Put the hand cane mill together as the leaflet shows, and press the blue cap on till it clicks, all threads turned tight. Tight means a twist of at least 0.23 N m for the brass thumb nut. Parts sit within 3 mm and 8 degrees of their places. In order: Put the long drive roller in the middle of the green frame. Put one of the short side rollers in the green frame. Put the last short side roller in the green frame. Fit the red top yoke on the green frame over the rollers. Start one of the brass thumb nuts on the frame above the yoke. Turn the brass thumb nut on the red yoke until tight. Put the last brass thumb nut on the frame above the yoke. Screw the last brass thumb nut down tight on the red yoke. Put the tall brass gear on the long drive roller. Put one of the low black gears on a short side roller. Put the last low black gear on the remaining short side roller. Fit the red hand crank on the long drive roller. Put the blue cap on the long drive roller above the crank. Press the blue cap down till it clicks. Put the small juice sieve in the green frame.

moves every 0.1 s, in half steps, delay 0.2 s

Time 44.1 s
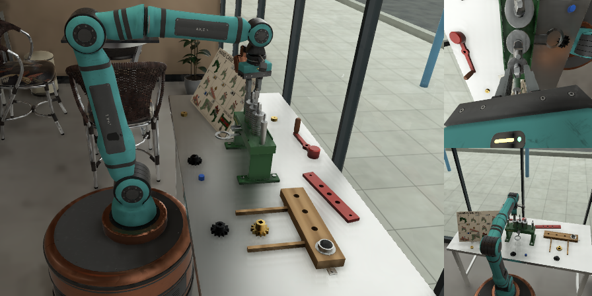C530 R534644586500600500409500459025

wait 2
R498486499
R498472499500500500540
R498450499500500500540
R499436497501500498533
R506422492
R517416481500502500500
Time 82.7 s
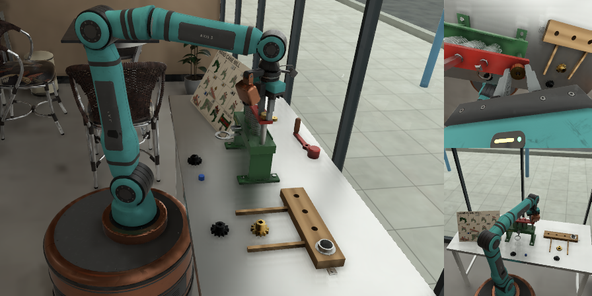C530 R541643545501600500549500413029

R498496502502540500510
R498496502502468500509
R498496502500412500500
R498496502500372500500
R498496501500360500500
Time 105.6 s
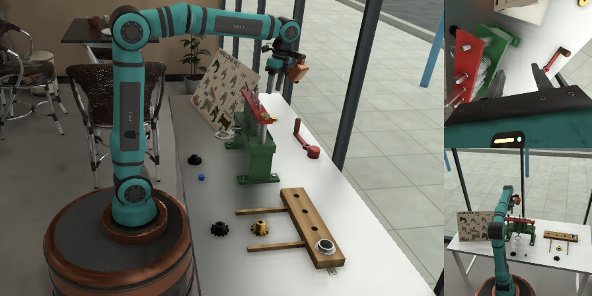C530 R556647609490599494560511579056

R518570587504454507500
R518570587505454506500
R520570587505456507500
R519570586506456506500
R519570586506456507500
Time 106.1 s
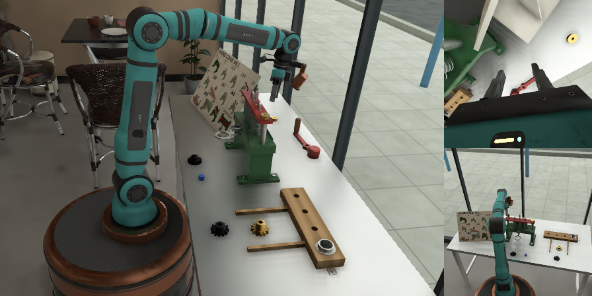C530 R561663628488599492529511595056

R519570586507454507500
R519570586507454507500
R521570587506454506500
R521568586508456506500
R519564582507458507500
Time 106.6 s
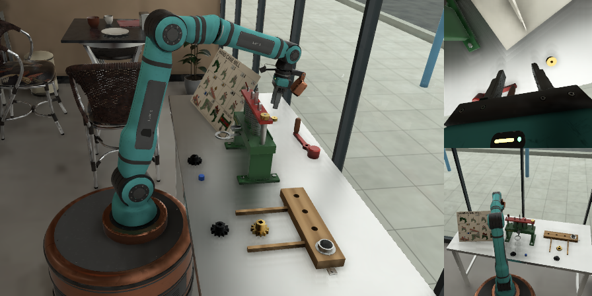C530 R565678647485598492495508600056

R517562577507460507500
R515552565507466506500
R510540553505472504500
R509528535506480502500
R505518526504486501500
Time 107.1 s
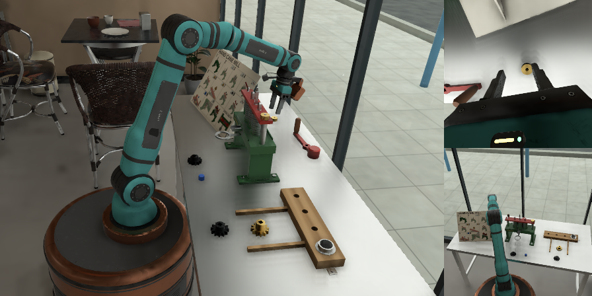C530 R569692664483598491466503594056

R503510514
hold
hold
hold
R499496497
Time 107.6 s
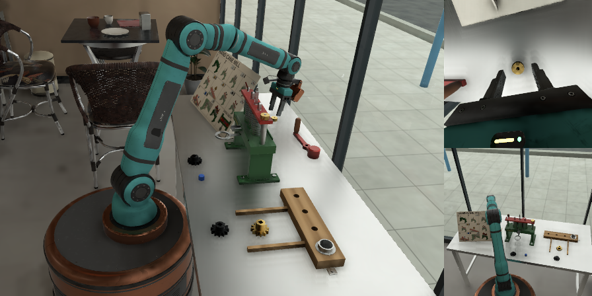C530 R570696669482598491458501591056

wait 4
R499496497
hold
hold
R500506496
R500516496
R502532496
R501538498
R501536498
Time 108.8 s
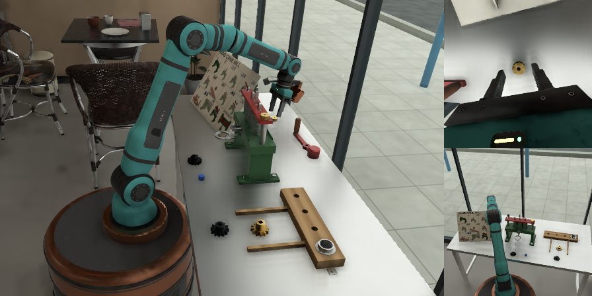C530 R571697668482598491458500591056

R499526497
hold
hold
hold
R498496499502500501462
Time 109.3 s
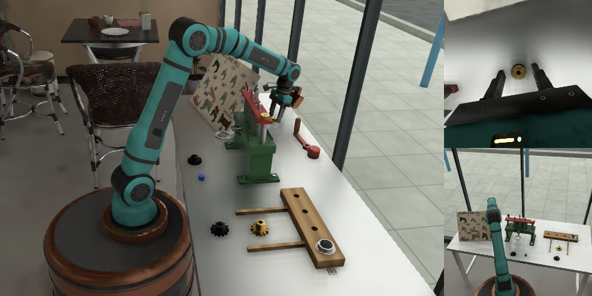C530 R571704668482598491458500591056

hold
hold
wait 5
R499484497
R499466497
R493434490500496500500
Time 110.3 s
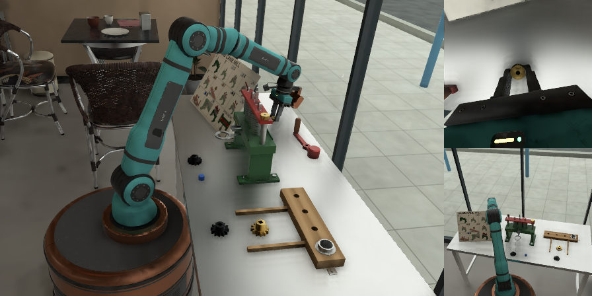C530 R571704668482598492458500591029

R487406481500492500500
R477386463500484500500
R469376450500478500500
R465372442500474500500
R463372439498474499500
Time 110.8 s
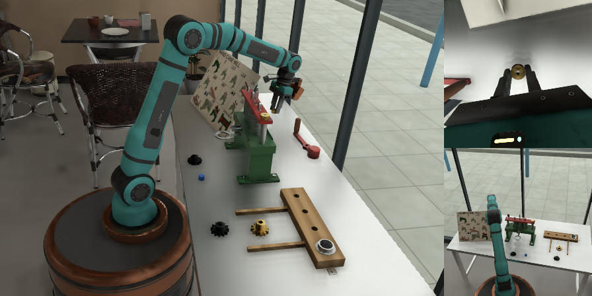C530 R569690666482598491455500589029

R463374438498474499500
R462374439500474500500
R463374439499472502500
R461372439499472502500
R462374439499472502500
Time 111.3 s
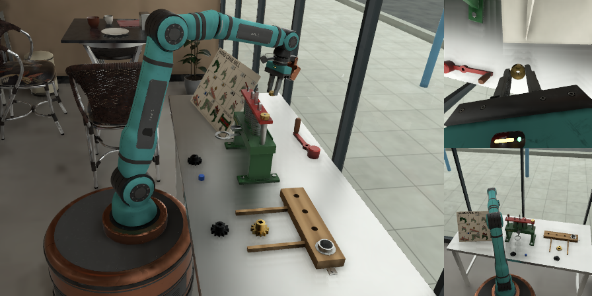C530 R562664653485598488439500579029

R461378439500472500500
R461388435500472500500
R458408430500470500500
R450438419500464500500
R444464407499458498500
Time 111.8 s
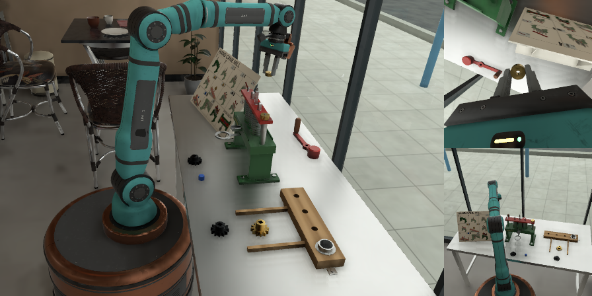C530 R554638640488598485423500564029

R437482398497454499500
R435490394498454501500
R436492395498454501500
R439492400500454500500
R447494412499458498500
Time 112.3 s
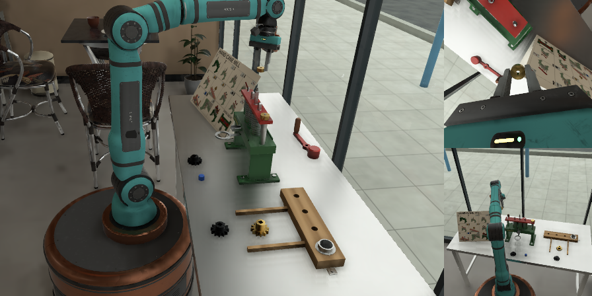C530 R542630621493598482408500538029

R457502431500466500500
R471524455500478500500
R484542474
R493544489
R496534496
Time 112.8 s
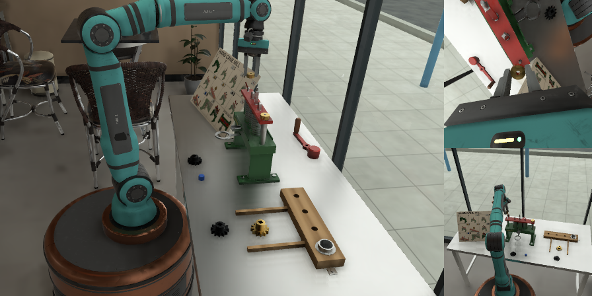C530 R532630604498598481401500511029

R498518500
hold
hold
hold
hold
